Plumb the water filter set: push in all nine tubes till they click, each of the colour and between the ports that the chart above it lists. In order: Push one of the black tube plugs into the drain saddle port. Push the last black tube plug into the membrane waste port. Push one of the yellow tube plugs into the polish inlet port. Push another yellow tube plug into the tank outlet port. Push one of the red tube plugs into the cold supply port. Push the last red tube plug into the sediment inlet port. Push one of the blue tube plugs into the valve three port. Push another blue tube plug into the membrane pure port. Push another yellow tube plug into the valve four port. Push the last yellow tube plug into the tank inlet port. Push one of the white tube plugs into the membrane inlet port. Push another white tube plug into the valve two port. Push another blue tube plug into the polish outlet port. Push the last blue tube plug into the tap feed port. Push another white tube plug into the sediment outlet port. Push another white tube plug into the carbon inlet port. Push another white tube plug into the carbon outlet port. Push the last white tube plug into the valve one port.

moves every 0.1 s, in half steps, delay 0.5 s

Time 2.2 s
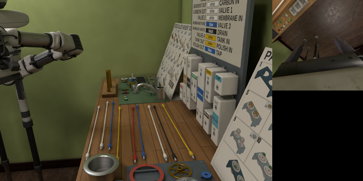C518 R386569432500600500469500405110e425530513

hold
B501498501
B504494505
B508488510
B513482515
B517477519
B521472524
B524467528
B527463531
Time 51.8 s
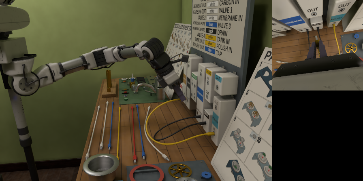C518 R545581459549587504509500400011e457546525

hold
hold
hold
hold
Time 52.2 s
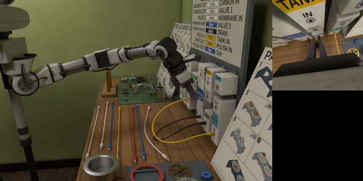C518 R555581460550586503506500400011e461547519

R505496498
R513494494
R517494496
R516496498
R519498501
R522498500
R515500500
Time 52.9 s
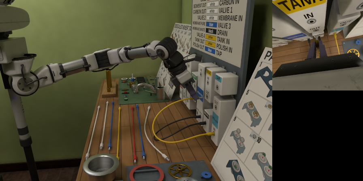C518 R556580460550586503506500400011e461547519

hold
R502500501499500497500
hold
hold
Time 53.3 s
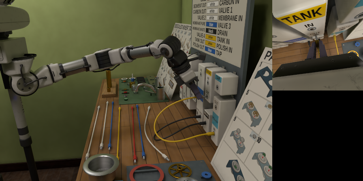C518 R559579459550586503506500400011e462547516

hold
hold
R510500502
R518500503
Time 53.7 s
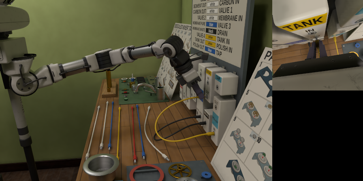C518 R561580459550587503506500400011e463547514

R523500503
R523500503
R521500502
hold
hold
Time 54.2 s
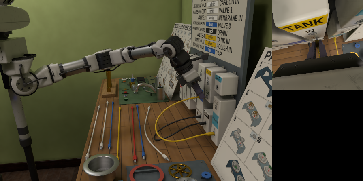C518 R562580459550586503506500400011e463547514

R504500502
R497500501
R496500500
Re498494504
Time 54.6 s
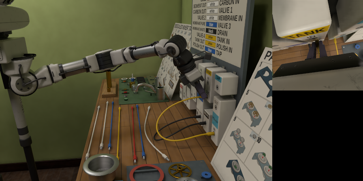C518 R563579459549587503506500400011e464547511

hold
hold
R500500500500500500500
hold
hold
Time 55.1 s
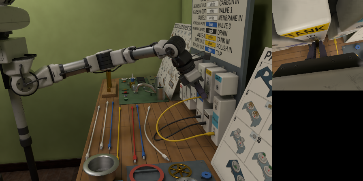C518 R563580459551586503506500400011e464548513

hold
R500500500500500500510
R500500500500500500509
hold
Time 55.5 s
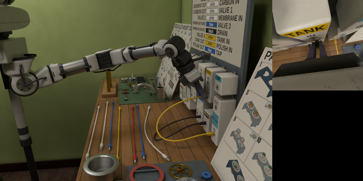C518 R563580459551586503506500400011e463547513

hold
R497498501
R484490502
R465478505
R439470523499494502500
R419468545499488502500e461478569
R409480569501476503500e451480579
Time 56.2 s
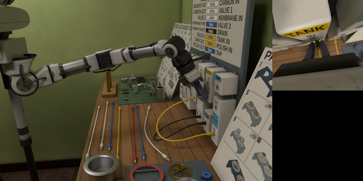C518 R563580459551586503506500400021e463547513

R409492586501466503500e447484578
R414504595499456502500e444490574
R416512600499452502500e445494566
R419518603501448503500e445498562
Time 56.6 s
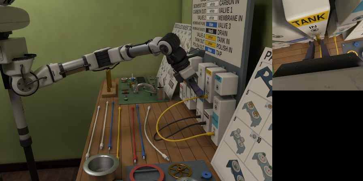C518 R557576461551586503507500400020e461545518

R422522607501446503500e448502554
R424526607499444502500e447504552
R425528605499444502500e437482548
R427530606499444502500e436470541
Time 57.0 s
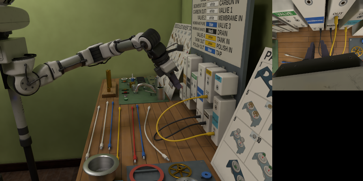C518 R538573477549586514529500404020e450542534

R429532607501444503500e439482538
R429538605498444504500e439478534
R432544604499446502500e440482530
R433550602499448502500e442498531
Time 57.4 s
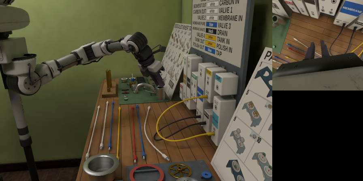C518 R523577498540586531561500421020e439542546

R437558597500450500500e449522531
R444570590500452500500e458534528
R451584577501458503500e468528521
R465584555499468502500e484508508
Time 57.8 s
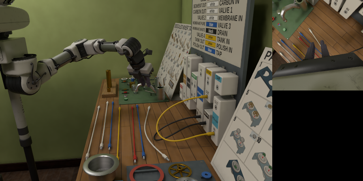C518 R508584520525587543587500451020e425538554

R478576532500478500500e494508504
R490552513
R497530503500496500500
R500510500
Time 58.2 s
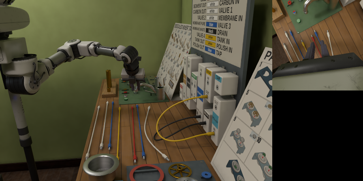C518 R495596540508587549599500485020e414540561

hold
hold
R500500500
hold
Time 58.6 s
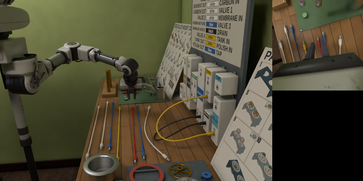C518 R490611548499587550600500502020e412543562

hold
R499516502
R499532502
R500550504
R501556503e506526502
R499550502e506520500
R500534500
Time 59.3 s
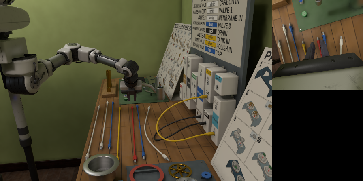C518 R490612548498587550600500502020e413544562

R500516500
R500506500
hold
R500504500500500500479
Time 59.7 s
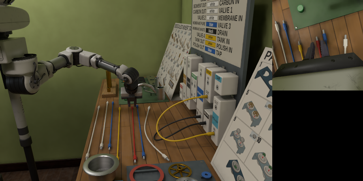C518 R490622549498587549600501502020e413549563

hold
hold
hold
hold
hold
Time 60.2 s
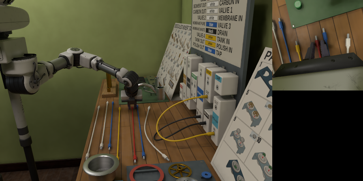C518 R490625549499587550600500502020e414551563

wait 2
R500480500499504502500
R499456497499510502500
R500424496500528500500e468452504
R501410492501544498500e452442506
R508422497500546500500e455450505
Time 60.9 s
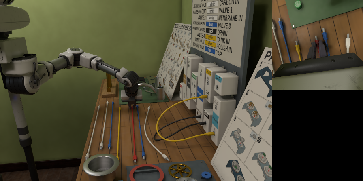C518 R490625549499587550600500502011e414551563

R521448506500542500500
R544474524500546500500
R566492535500556500500
R579502534500562500500e493518506
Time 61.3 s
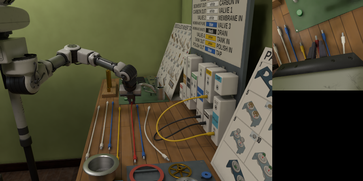C518 R490614548505587550599500489011e411546563

R584506528501564498500e503522503
R589508521501564498500e510524502
R591510515499566497500e519534501
R594510512499566497500e527536498
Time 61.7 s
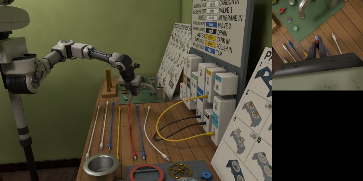C518 R496605550521587545590501457011e404540564

R598510509499564497500e540538492
R605508508501564498500e561546484
R610508506501560498500e578550473
R601510506501542498500e583536465
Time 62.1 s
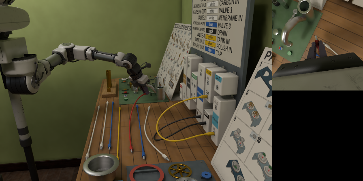C518 R513606556538587531562501422011e404544565

R585506504499522497500e573522463
R556504501
R528502501
R511502500
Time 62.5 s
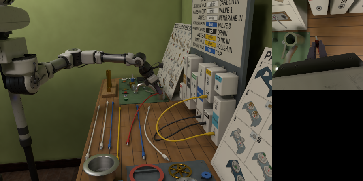C518 R534608558549587510521500402011e413552563

R503500499
hold
hold
hold
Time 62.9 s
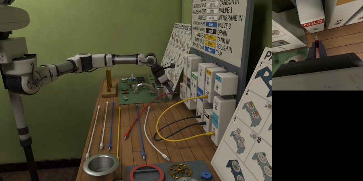C518 R549609558550586502506499400011e427557557

R508498497
R513496494
R516496493
R515496500
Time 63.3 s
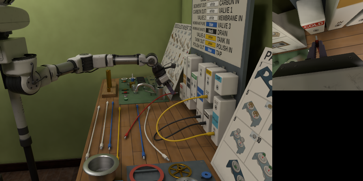C518 R549609558551586502506499400011e429558556

R519498501
R522500500
R515502500
hold
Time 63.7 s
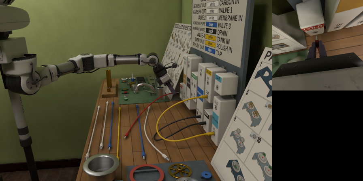C518 R551609558550586502506499400011e430558555

hold
R511498500
R519498501
R523498501
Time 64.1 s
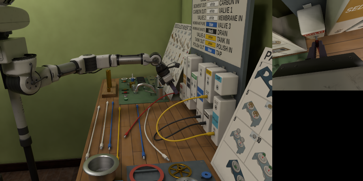C518 R555609558550587502506499400011e434558552

R525500502502500496500
hold
R519500501
hold
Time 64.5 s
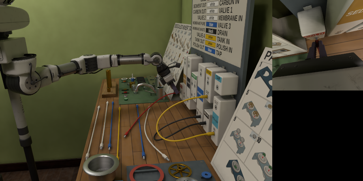C518 R555608558550587502506499400011e435558551

hold
R504500500
R496500498
hold
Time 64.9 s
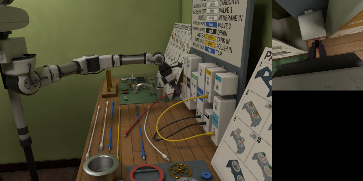C518 R557608558549587502506499400011e438559549

R496500498
hold
hold
R500500500500500500500
hold
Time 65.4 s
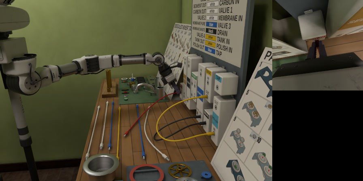C518 R557608558550587503506500400011e437559550

hold
hold
R498500499500500500510
R498500499500500500509
hold
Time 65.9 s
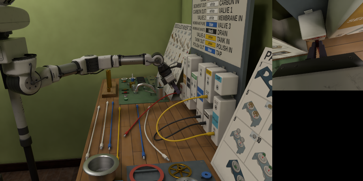C518 R557609558551586503507500400011e437559550

hold
R494494500
R476484495
R450472484500506500500
R424468463500516500500
R411474442499530502500e416484548
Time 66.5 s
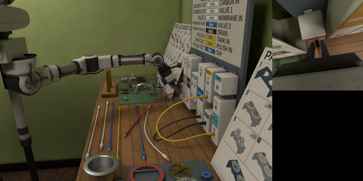C518 R557609558551586503507500400020e437559550

R408484424499546502500e421494541
R413494415499558502500e431510532
R421500412497564501500e450524523
R427504414499564502500e464528515
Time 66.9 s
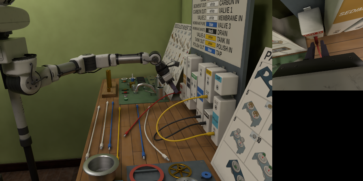C518 R552606556551586503505500400020e431557554

R432504416499564502500e476526512
R436504418499566502500e483522506
R439504417499566502500e497524501
R441502418499564502500e503520499
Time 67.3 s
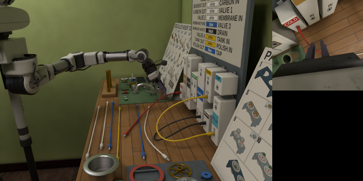C518 R534601543549586489477500403020e415556563

R442502418499564502500e508520497
R442498418497566501500e513514494
R441504418499566502500e521518491
R441504416499564502500e526516489
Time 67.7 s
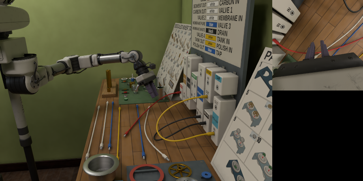C518 R520602526539587468437500422020e409561565

R439506411500564500500e531512487
R435508409500562500500e536508485
R433516404499562502500e542512481
R439526411499556502500e541518480
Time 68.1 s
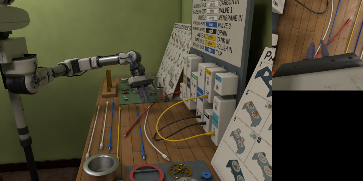C518 R507602509521587454409500458020e410565565

R451538428500542500500e531522482
R467540454500526500500e520522487
R483528478
R496516494
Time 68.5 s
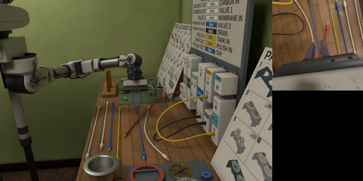C518 R495603492499587450400500502020e416567562

R500506500
hold
hold
hold
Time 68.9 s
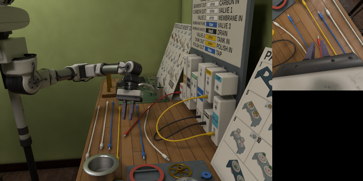C518 R484610477483587453405499532020e422571559

hold
R501516498
R500534496
R499550493
R498556495e497524497
R499548497e496516498
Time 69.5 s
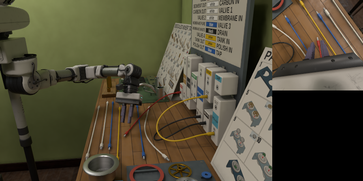C518 R484612476483587453406499533020e422572559

R500534500
R500518500
hold
hold
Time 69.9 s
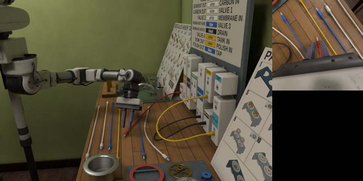C518 R484619475483586453406499533020e422576558

R500504500500500500480
hold
hold
hold
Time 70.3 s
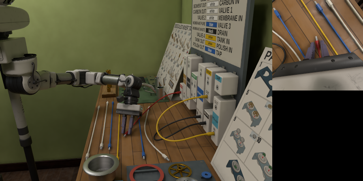C518 R483625475483586453406500533020e422579558

hold
hold
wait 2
R506486507502498501500
R514468519502492501500
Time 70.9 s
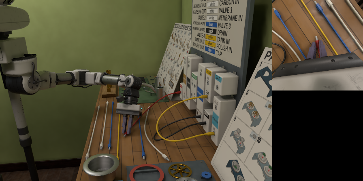C518 R483625475483586452406500533011e421579558

R531452541500474500500
R544452563500456500500e468476520
R553460576500444500500e461474523
R555470576500440500500e461476521
R557478573498440499500e465484516
R556480570500440500500e471482514
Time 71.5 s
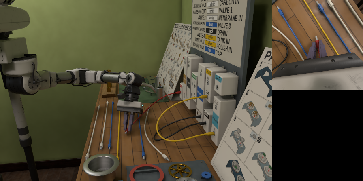C518 R485621477485587453404499529011e421577558

R555484567501438498500e474484511
R553488567501438498500e479484509
R554490565501440498500e484482507
R554492565500440500500e491478505
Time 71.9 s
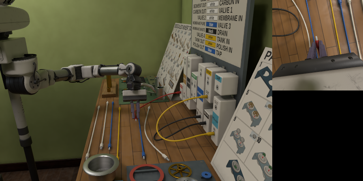C518 R496613492504587450400499490011e414573562

R554492563500440500500e497474503
R557494562500438500500
R560494561503438499500
R561496563503440499500
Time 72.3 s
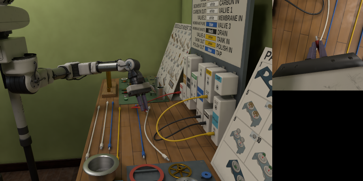C518 R507610506525586456414499449011e409569565

R567496564500440500500e532476489
R571498563500440500500e546472482
R580498565501440498500e560478475
R587498561503444499500e568482465
